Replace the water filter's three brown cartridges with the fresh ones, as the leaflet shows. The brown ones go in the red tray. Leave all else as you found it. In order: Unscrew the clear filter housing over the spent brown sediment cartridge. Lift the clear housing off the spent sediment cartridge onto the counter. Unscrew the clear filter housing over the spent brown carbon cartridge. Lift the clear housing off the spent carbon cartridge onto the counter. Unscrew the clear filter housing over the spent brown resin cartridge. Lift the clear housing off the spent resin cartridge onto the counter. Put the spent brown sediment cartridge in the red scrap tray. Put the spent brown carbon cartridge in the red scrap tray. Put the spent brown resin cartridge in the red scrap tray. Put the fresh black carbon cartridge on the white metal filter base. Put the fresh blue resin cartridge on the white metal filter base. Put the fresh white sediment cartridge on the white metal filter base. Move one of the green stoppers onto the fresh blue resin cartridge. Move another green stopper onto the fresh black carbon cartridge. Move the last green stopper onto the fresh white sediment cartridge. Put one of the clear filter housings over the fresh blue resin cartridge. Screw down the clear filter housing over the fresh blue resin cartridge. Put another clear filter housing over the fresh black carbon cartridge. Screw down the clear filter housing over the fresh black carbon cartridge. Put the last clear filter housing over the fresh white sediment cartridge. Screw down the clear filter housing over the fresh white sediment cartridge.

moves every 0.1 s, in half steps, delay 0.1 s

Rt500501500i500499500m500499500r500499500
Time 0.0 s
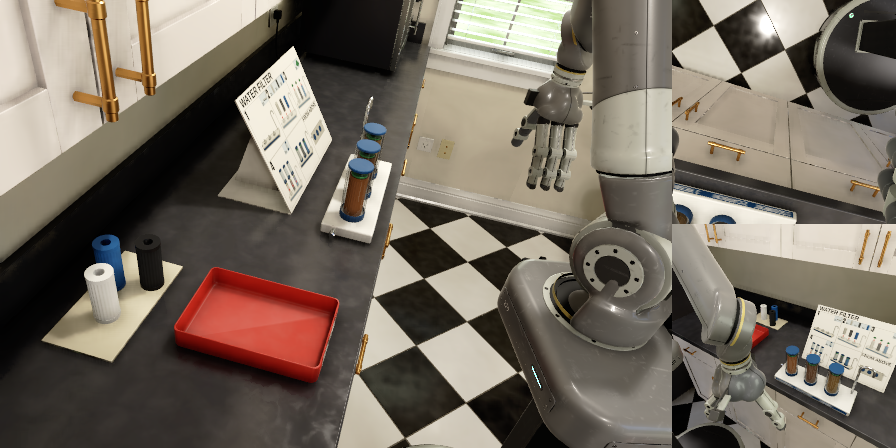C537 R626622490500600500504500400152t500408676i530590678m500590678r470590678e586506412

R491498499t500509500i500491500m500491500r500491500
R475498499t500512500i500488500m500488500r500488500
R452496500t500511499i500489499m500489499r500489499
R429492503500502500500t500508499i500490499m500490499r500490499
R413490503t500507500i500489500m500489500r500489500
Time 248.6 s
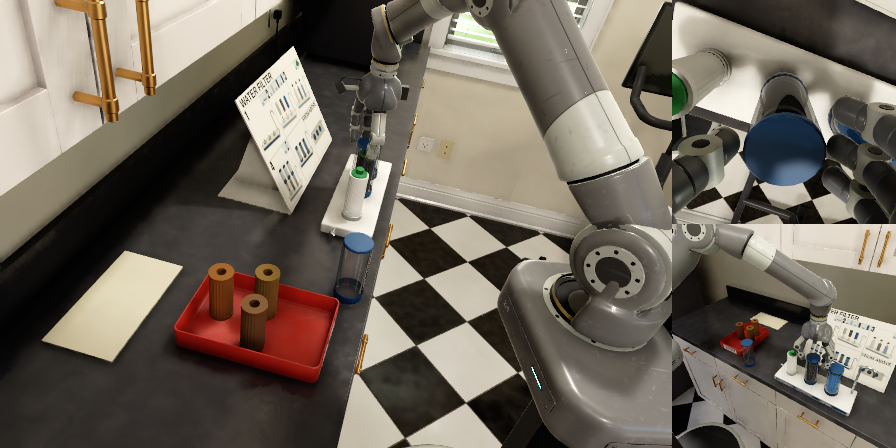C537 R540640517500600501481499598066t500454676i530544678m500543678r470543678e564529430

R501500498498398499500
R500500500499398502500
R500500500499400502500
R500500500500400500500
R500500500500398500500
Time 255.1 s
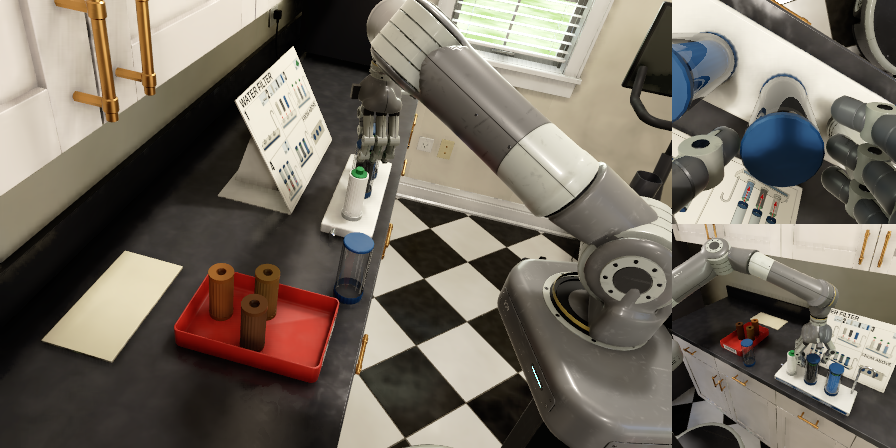C537 R540641517500600500542500409065t500455676i530543678m500543678r470543678e538548421

R500498500500398500500
R500498500500398500500
R500498500500398500500
R500498500500400500500
R500498500500400500500
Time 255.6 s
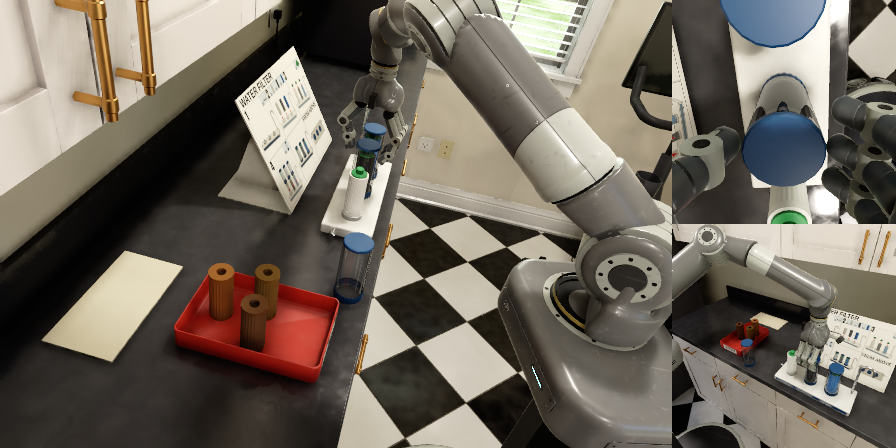C537 R540641517500600500597500477065t500455676i530543678m500543678r470543678e545540423

R501500498500398500500
R500500500500398500500
R500498500500400500500
R500498500500400500500
R501500498500398500500
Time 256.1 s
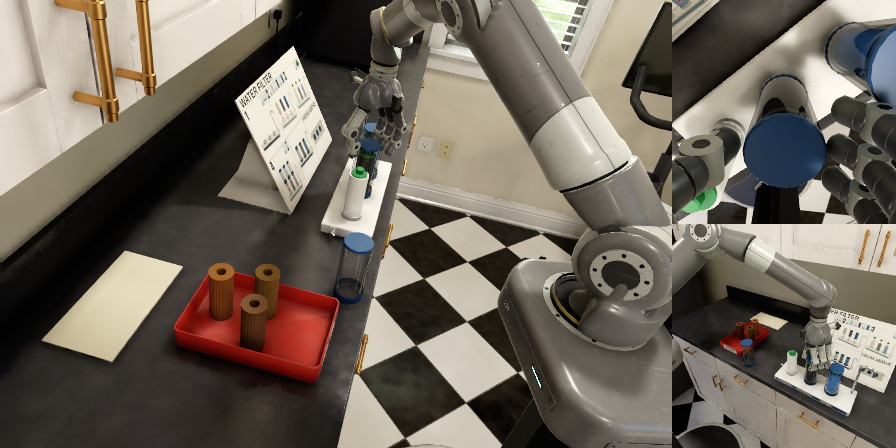C537 R540641517500600500573500569065t500455676i530543678m500543678r470543678e555533427

R501500498498398499500
R500498500498398499500
R502500501500400500500
R502498501500400500500
R500498500500398500500
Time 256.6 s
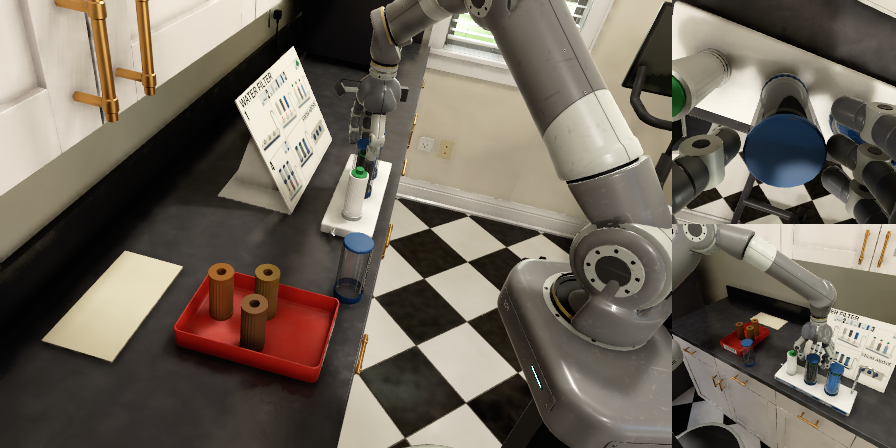C537 R540641517500600500472500596065t500455676i530543678m500543678r470543678e565528431

R500500500500398500500
R501500498498398499500
R500500500498400499500
R500500500500400500500
R500500500500398500500
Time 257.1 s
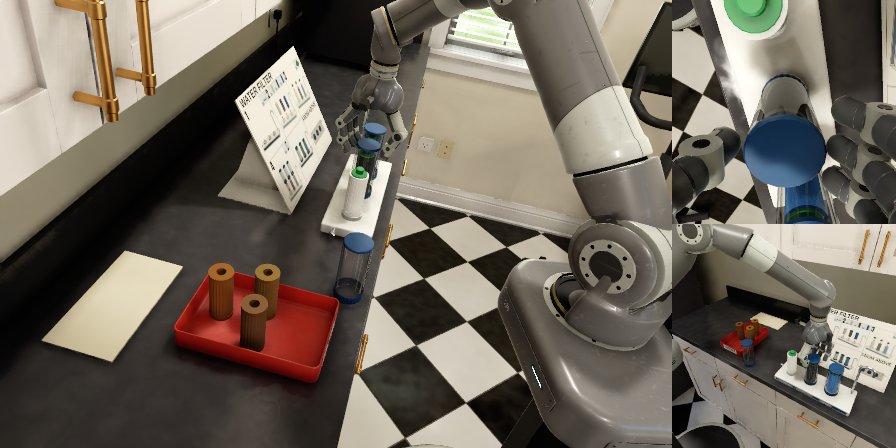C537 R540640517501600500404500529065t500455676i530543678m500543678r470543678e574527435

R500498500500398500500
R500498500500400500500
R500500500498400499500
R500500500498398499500
R500500500500398500500
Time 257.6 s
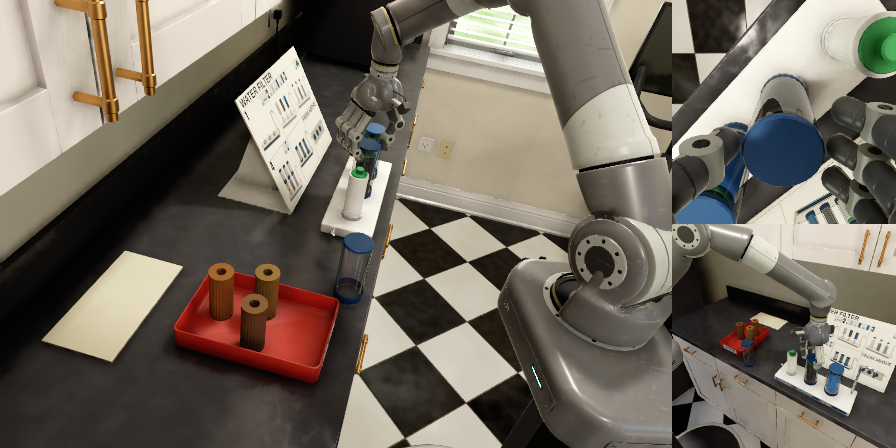C537 R540640517501600500418501443065t500455676i530543678m500543678r470543678e580526438

R501500498500402500500t500504500i500496500m500496500r500496500
R501500498500418500500t500506500i500495500m500494500r500495500
R500500500500440500500t500507499i500496500m500496500r500496500
R500500500500468500500t500503500i500497500m500497500r500497500
R498500499t500499500i500495500m500499500r500495500
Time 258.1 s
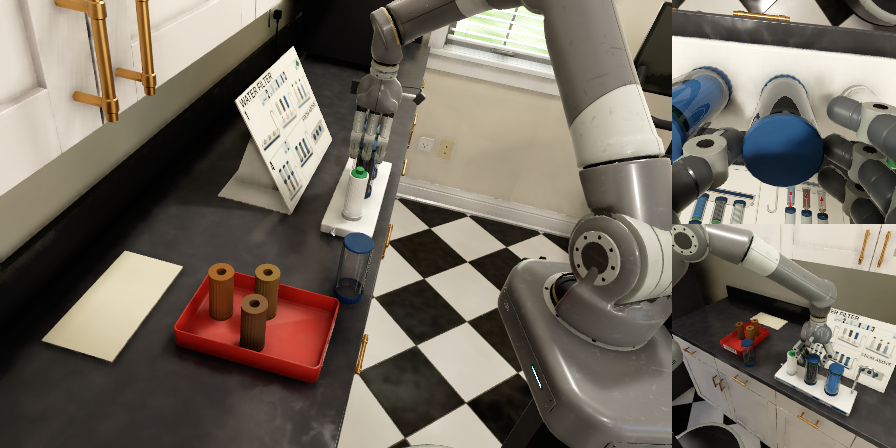C537 R540640517500600501490501401057t500459676i530539678m500539678r470539678e586527441

Ri500495500
Ri500495500r500495500
Rt500511498i500496499m500495499r500497499
R500500500500508500500t500522495i500492498m500489498r500492498
R500500500500524500500t500531491i500488497m500484497r500488497
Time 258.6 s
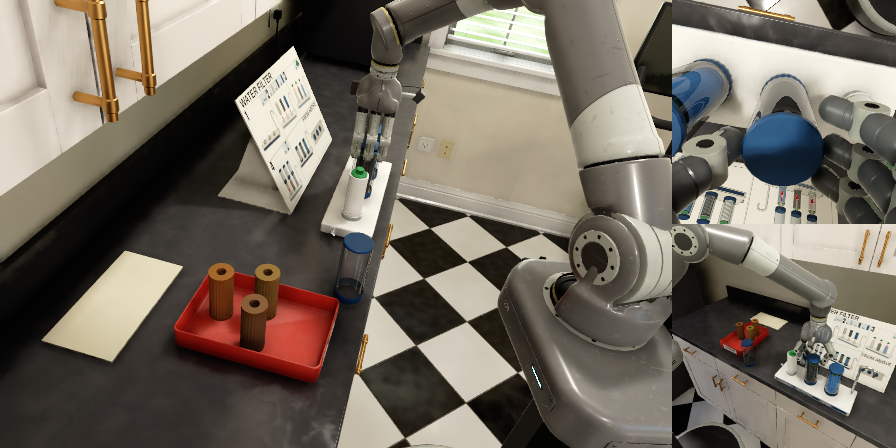C537 R540640517500600501490501400055t500460676i530532678m500538678r470533678e586527441

R499500497499556502500t500528491i500490497
R499500495499586502500t500527492i500491498m500479496r500491498
R499498495500598500500t500523494i500494499r500495499
R497498494500602500500t500524493i500494499m500478496r500495499
R497500494500602500500t500527491i500493498m500477495r500493498
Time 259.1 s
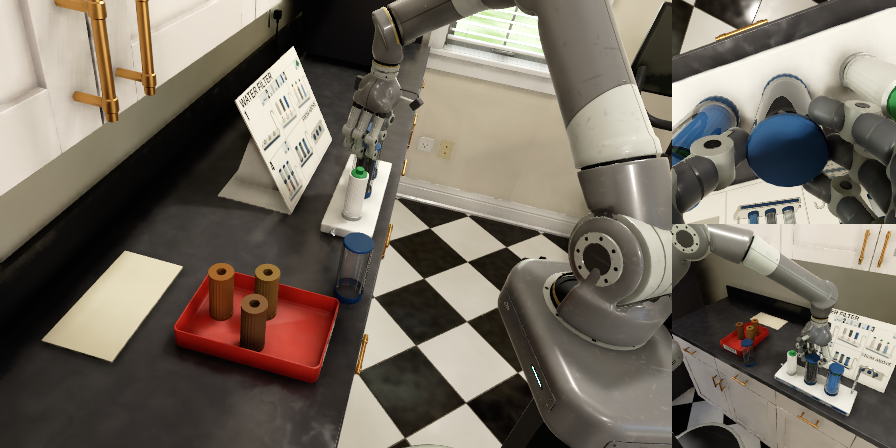C537 R540640517500600500437500423053t500464675i530526676m500540678r470526676e582527439

R496500495500602500500t500528491m500477495
R496500495500602500500i500493498
R495500497500602500500
R497500498500602500500
R496500500500602500500
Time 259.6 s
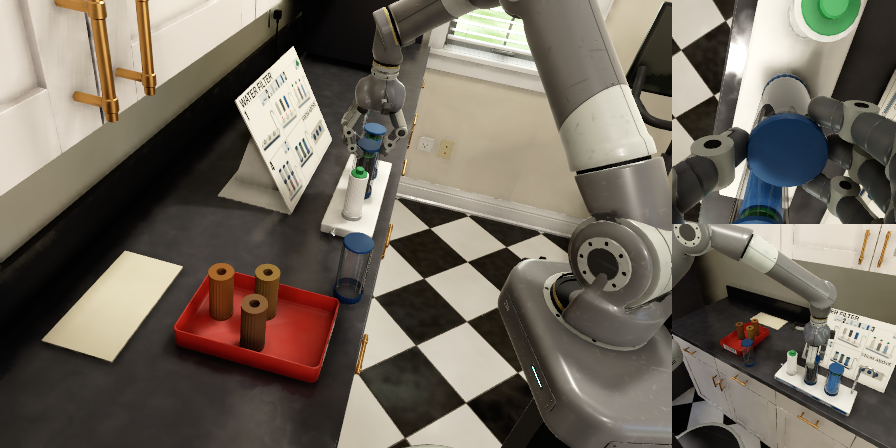C537 R540641517500600500401500510052t500464675i530525676m500539678r470525676e575527436

R496500500501602498500
R496500500501600498500
R497500501500600500500
R497500501500602500500
R497500501500602500500
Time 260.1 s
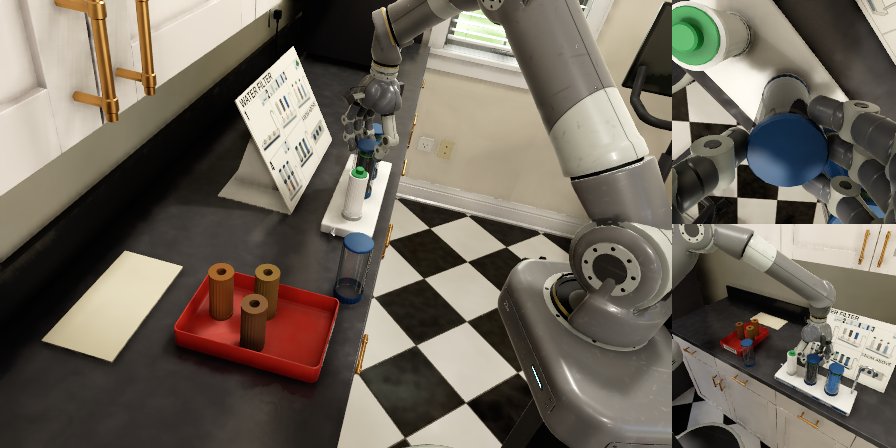C537 R540641516500600500462500592052t500464675i530525676m500539678r470525676e565528431

R499500502500602500500
R499500502500602500500
R501500503500602500500
R501500503500600500500
R502500501500600500500
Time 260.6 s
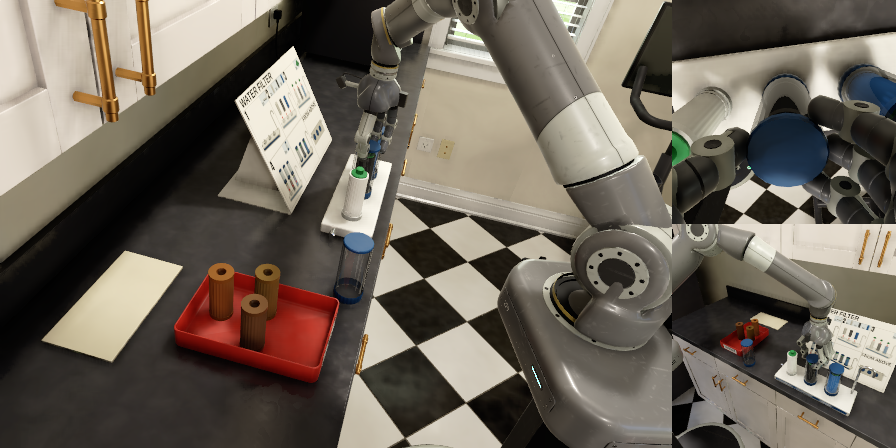C537 R540641516500600500548500588052t500464675i530525676m500539678r470525676e558531428

R502500501500600500500
R503500499500600500500e461526484
R504500500500600500500
R504500500500600500500
R504500498500600500500
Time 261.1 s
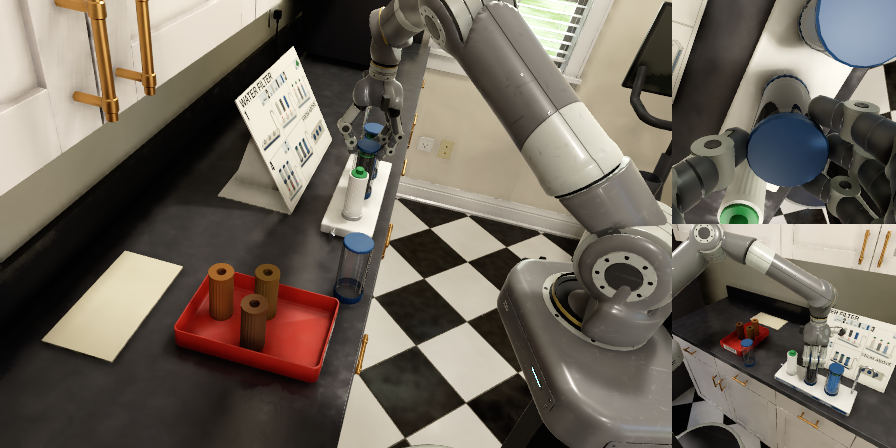C537 R539641517500600500600500509052t500464675i530525676m500539678r470525676e548538424

R504500498500600500500
R505500496500600500500
R505500496500602500500
R503500495499602502500
R503500495499600502500
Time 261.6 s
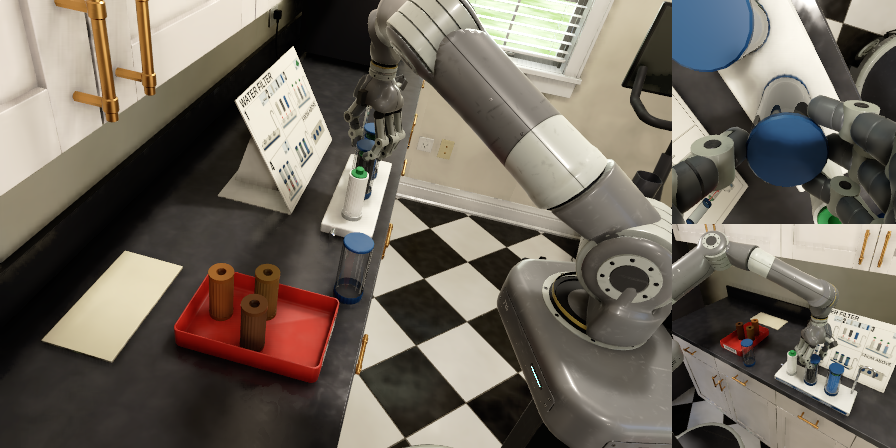C537 R540641517500600501563500422052t500464675i530525676m500539678r470525676e539547421

R503500495500600500500
R501500494500596500500
R501500494500572500500
R500500493500548500500
R499500495500526500500i500497499m500476494r500491498
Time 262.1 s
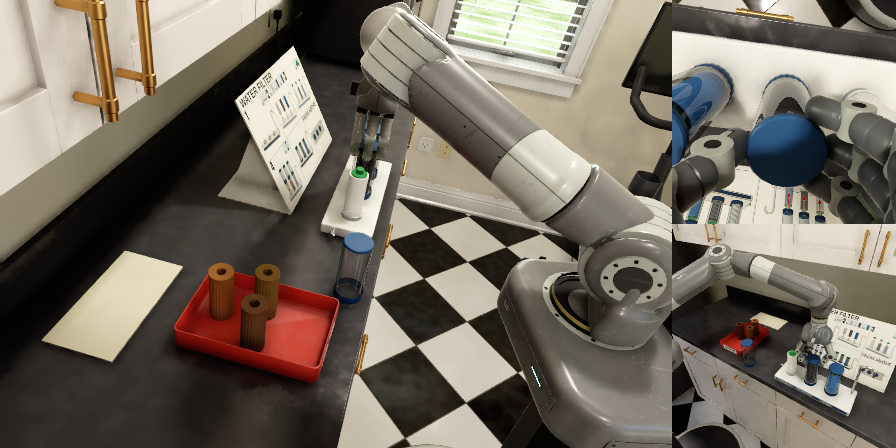C537 R540641518501600501479501402053t500464675i530523676m500540678r470526676e532557419

hold
R494500494499506502500
hold
Rt500521494i500499500m500481496r500492498
R494498494t500507498i500499500m500494499r500497499
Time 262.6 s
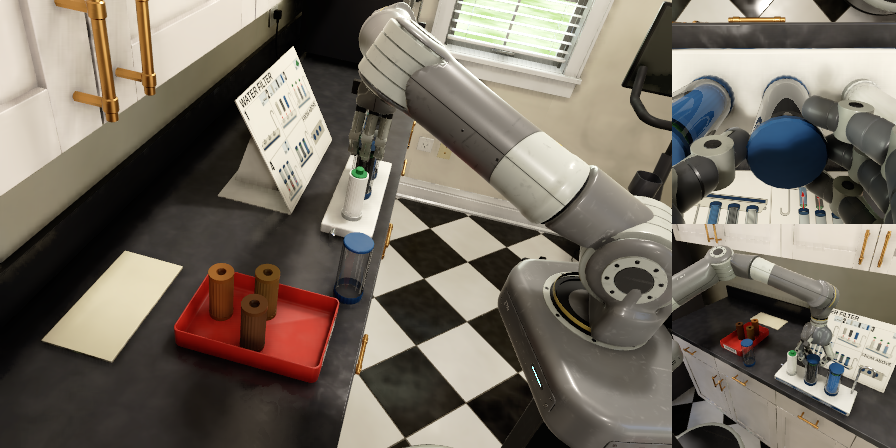C537 R541641517500600500473500404053t500464675i530521676m500540678r470528677e532558420

R494496494t500499500i500501500m500501500r500501500
Rt500498500i500503500m500502500r500502500
Rt500498500i500504500m500504500r500504500
Rt500498500i500505500m500505500r500505500
Rt500492500i500519502m500507500r500513501
Rt500492500i500524502m500503500r500512501
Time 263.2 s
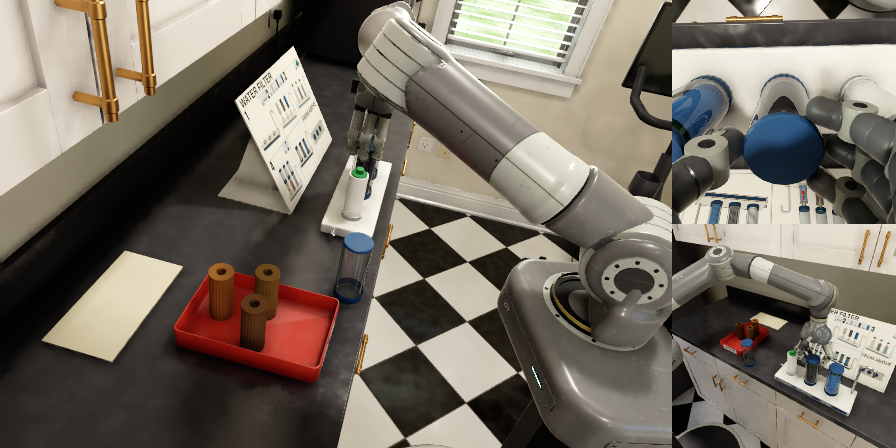C537 R540641517500600500471500404062t500458676i530526676m500544679r470532677e532558419

Rt500492500i500517502m500499500r500510501
R502498501t500497500m500499500r500506501
R502484501t500501500i500501500
R501468498500498500500t500502500r500502500
R500454493500492500500
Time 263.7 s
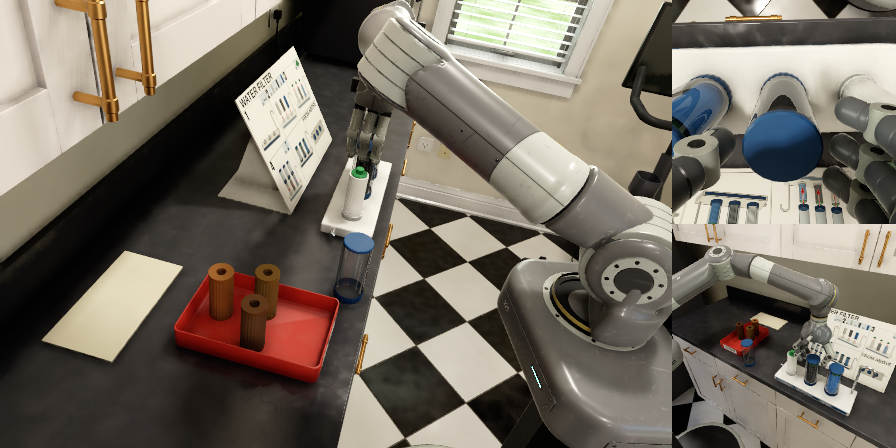C537 R540639517500600500471500404071t500451676i530545678m500545679r470544678e532557419

R499450481500480500500
R496464454500458500500
R493484427500436500500
R491498414499420497500
R491504414499412497500
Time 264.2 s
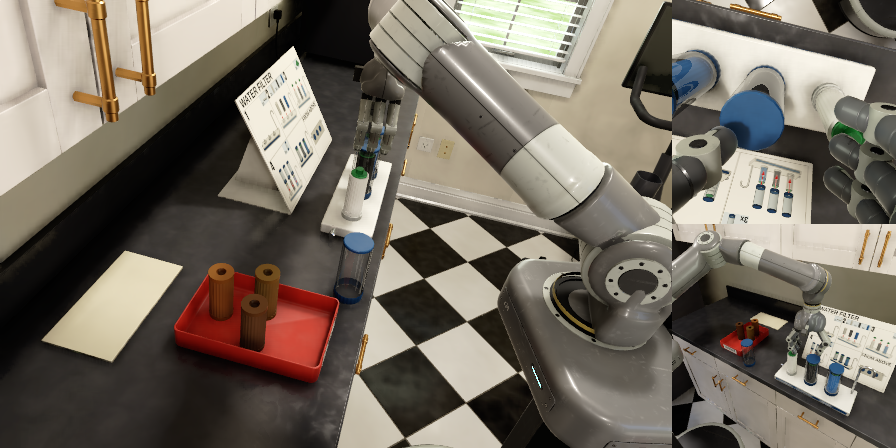C537 R539629507499600501502501400070t500452676i530545678m500545679r470545678e534544409

R493508420498408499500
R495508424498406499500
R493508427498406499500
R492506429499406497500
R493506432499408497500
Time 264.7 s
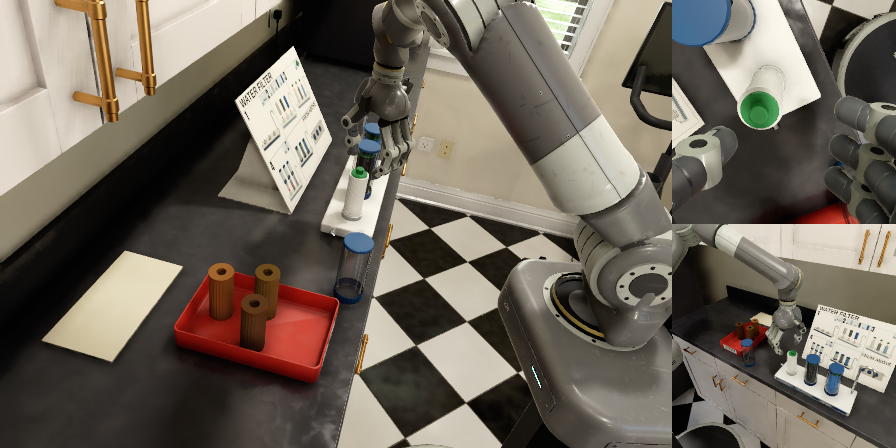C537 R537631485500600500580501440069t500452676i530545678m500545679r470545678e542526393

R495506433498408499500
R495506433498408499500
R493506432498408499500
R492508429498408499500
R493508427498408499500
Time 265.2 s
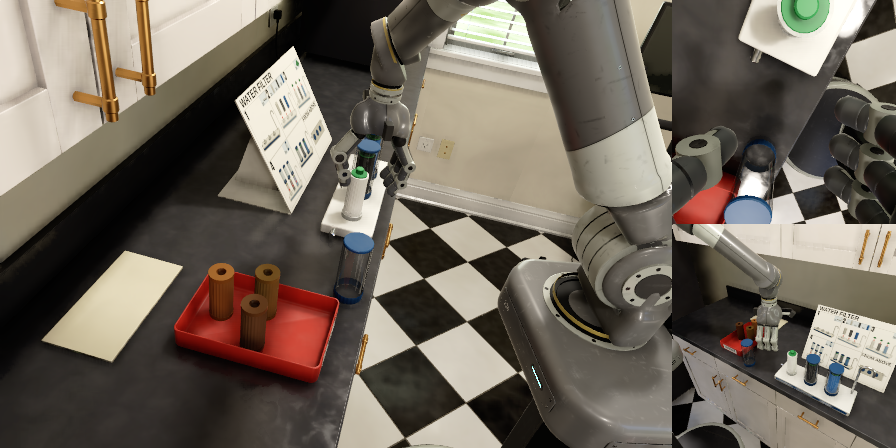C537 R535633466500600501597499526069t500453676i530545678m500545679r470545678e557511385

R494508423498408499500
R494508418499410502500
R492508413499414502500
R493508415498424499500
R494506434499448497500
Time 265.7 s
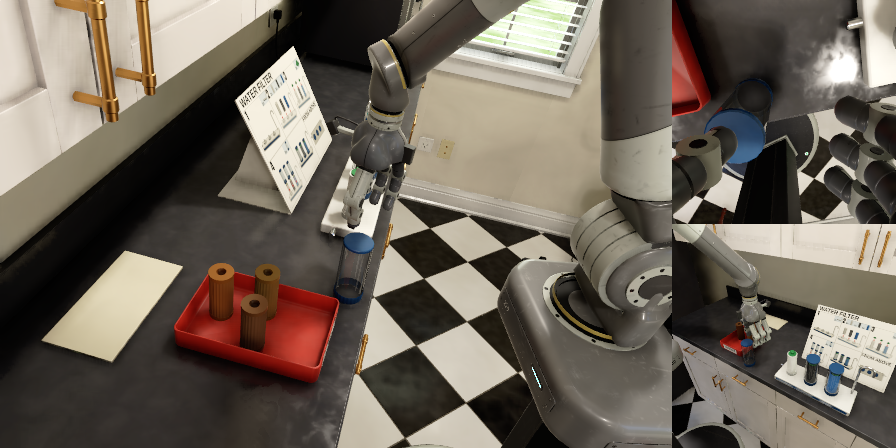C537 R533636443499600501540500592069t500453676i530545678m500545679r470545678e574502380

R496504459498470499500
R499502478498488499500
hold
hold
hold
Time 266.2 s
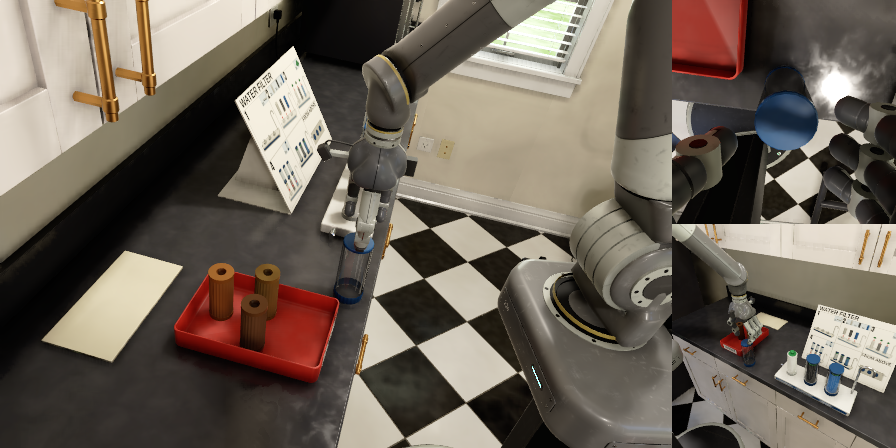C537 R532637433501600501513499599069t500453676i530545678m500545679r470545678e579500378

R500512504499500502500m500499499
R500528504
R498542503
R499550502
R500542500
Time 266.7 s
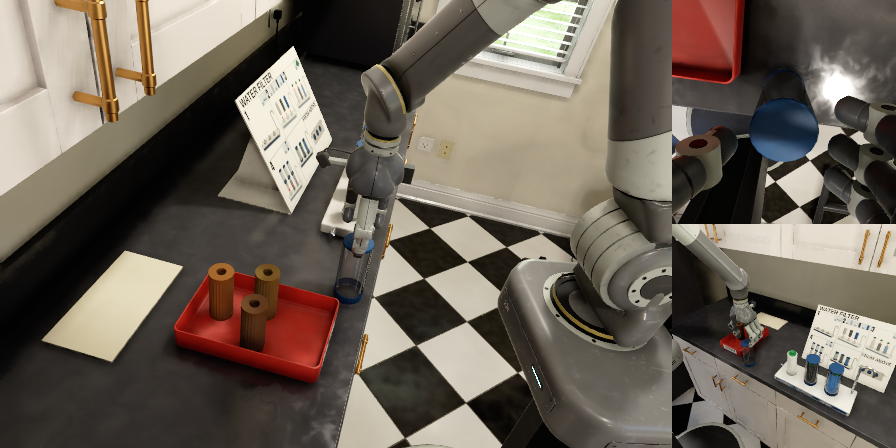C537 R532642433500600500513500599068t500453676i530545678m500544678r470545678e574502379

R501526498
R503512499
hold
hold
Rt500504500i500496500m500496500r500496500
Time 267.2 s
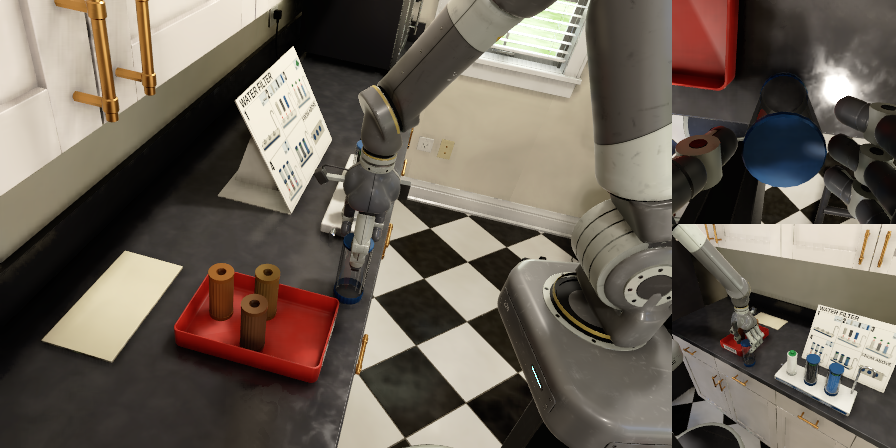C537 R532649433500600500513500599068t500453676i530545678m500544678r470545678e568505381

Rt500505500i500495500r500495500
Rt500505500i500495500m500495500
Rt500505500i500495500m500496500r500495500
Rt500505500i500495500m500495500r500495500
Rt500505500i500495500r500495500
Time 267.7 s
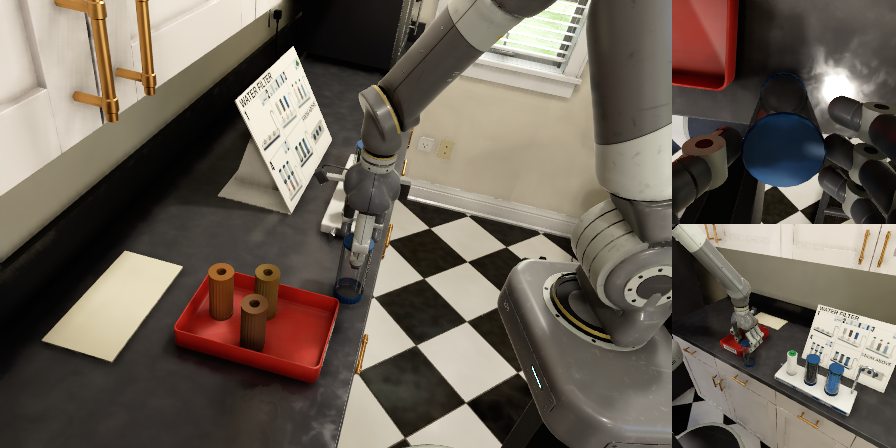C537 R532649433500600500513500599058t500458676i530539678m500539678r470539678e568504381

Rt500501500i500495500m500501500r500495500
Rt500499500i500495500m500501500r500495500
Rt500499500i500495500r500495500
Ri500495500r500495500
Ri500495500r500495500
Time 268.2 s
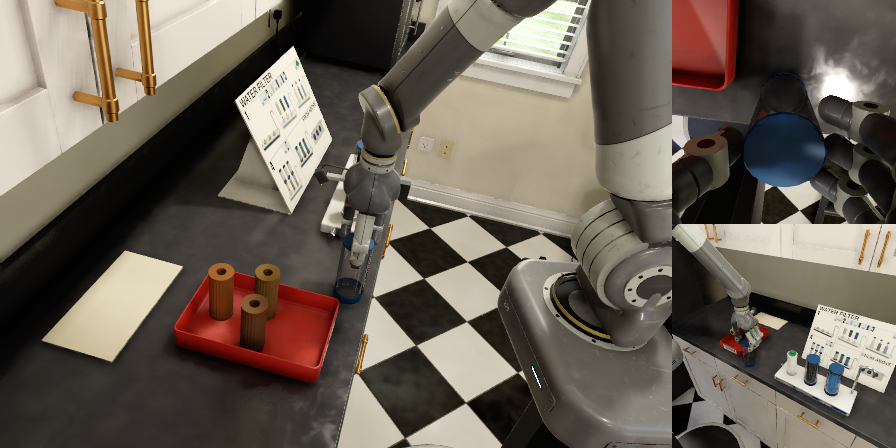C537 R532649433500600500513500599058t500458676i530532678m500540678r470532678e568504381

Ri500495500r500495500
Ri500495500r500495500
Ri500495500r500495500
Ri500495500r500495500
Ri500499500r500495500
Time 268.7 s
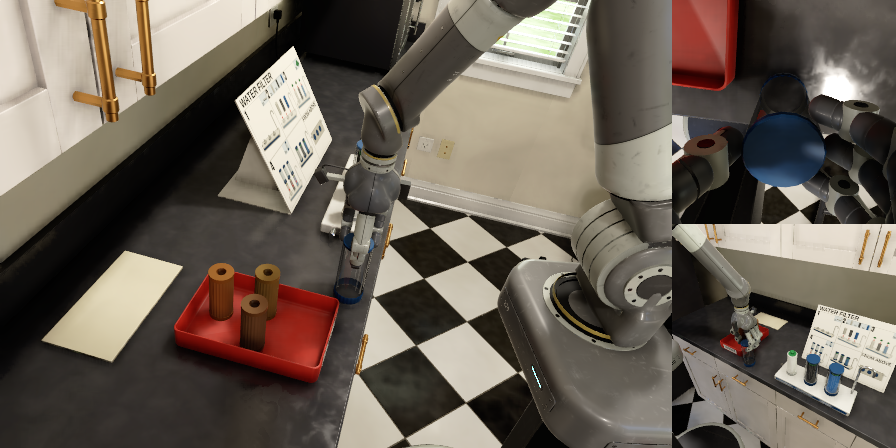C537 R532649433500600500513500599058t500458676i530526678m500540678r470525678e568504381

Rr500495500
Ri500501500r500495500
Rt500506499i500496499m500498500r500498499
Rt500517496i500490497m500492499r500493497
Rt500528492i500485495m500486497r500488495
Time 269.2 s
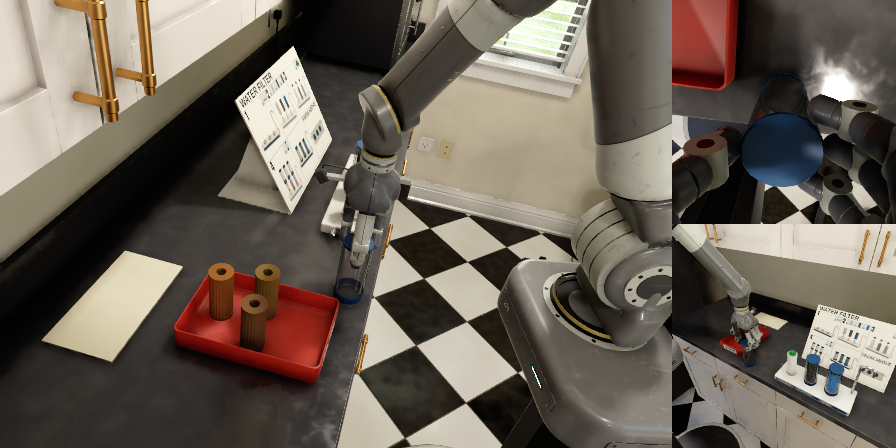C537 R532649433500600500513500599055t500459676i530525678m500538678r470521678e568504381

Rt500529491i500484495m500486497r500486495
Rt500529491i500483495m500485497r500485495
Rr500484495
hold
Rm500485497
hold
R498498499
R498486499500498500500
R499468502500490500500
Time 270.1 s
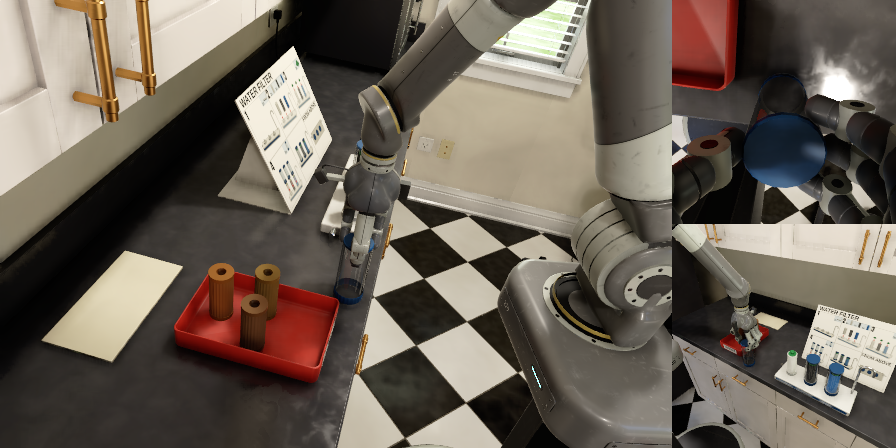C537 R532649433500600500513500599053t500461675i530524678m500537678r470520678e568504380

R501446510498468499500
R502428524498446499500
R502430540500428500500
R501438551500418500500
R500448556500416500500
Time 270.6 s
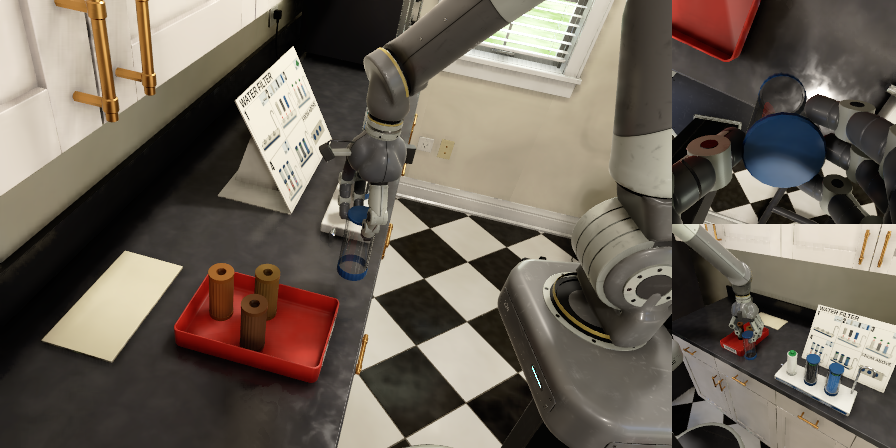C537 R533633440499600500466500594053t500461675i530524678m500537678r470520678e582499382

R501456554500418500500
R503462555500420500500
R503464555501418498500
R500466553501418498500
R501468551500418500500
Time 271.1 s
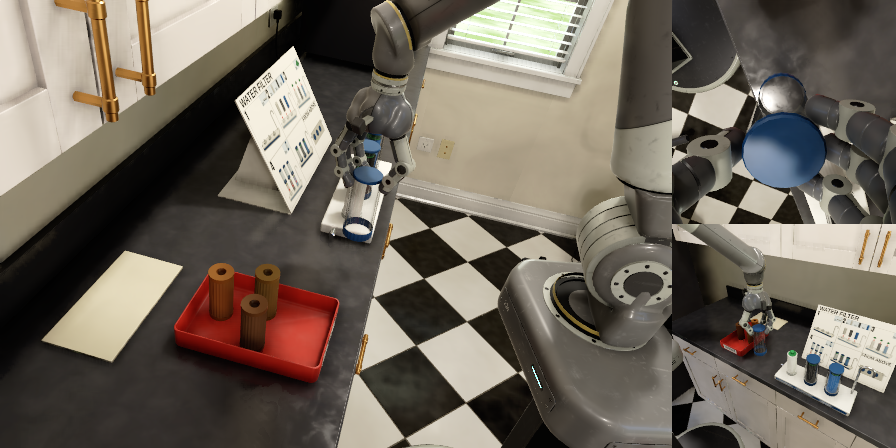C537 R533622454500600500412500548053t500461675i530524678m500537678r470520678e583500387

R502468552500418500500
R504468553500420500500
R501468554500420500500
R500468556500418500500
R502466557502418501500
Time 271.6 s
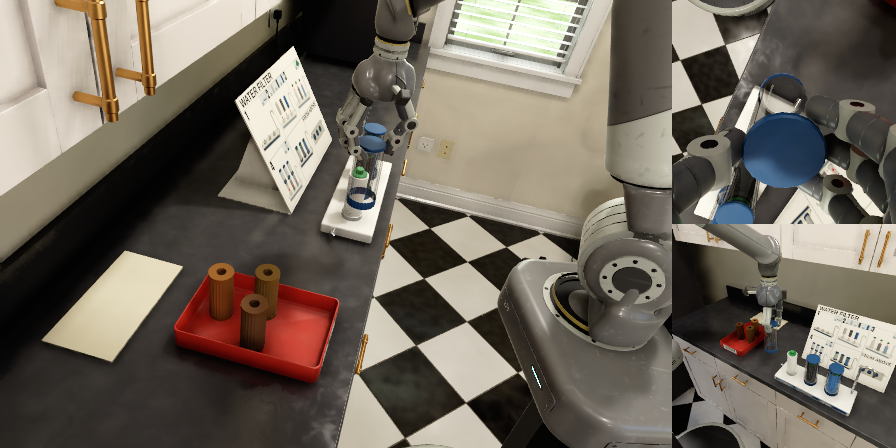C537 R534612470500600499407500464053t500461675i530524678m500537678r470520678e581502395

R502462561502418501500
R504460565500418500500
R503468566500428500500
R503478564500442500500
R500494544502458501500
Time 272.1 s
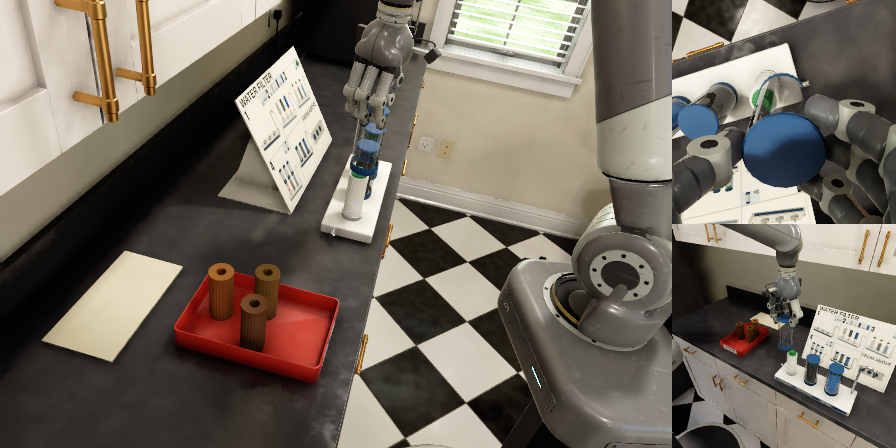C537 R534603486500600499451499413053t500461675i530524678m500537678r470520678e579505403

R500512523502474501500
R500514507502486501500
hold
hold
hold
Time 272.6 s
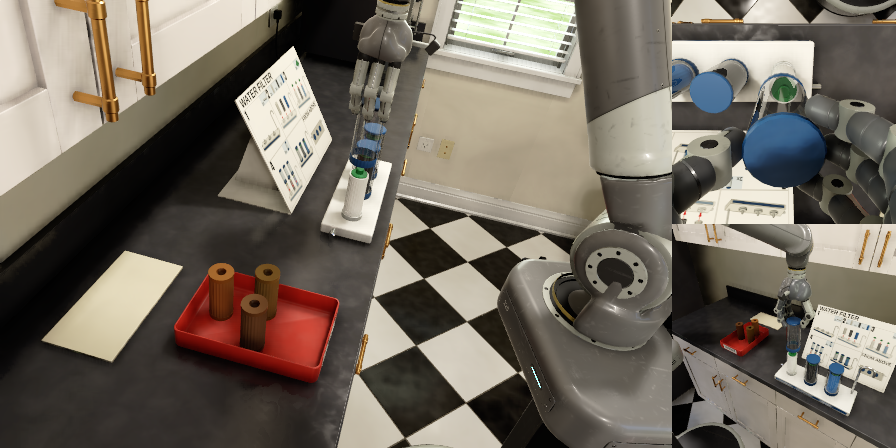C537 R534604493500600500473500404053t500461675i530524678m500537678r470520678e578507408

R499516497
R499532497
R498542499501498498500
R498548499501496498500
R499560497500488500500e484512512
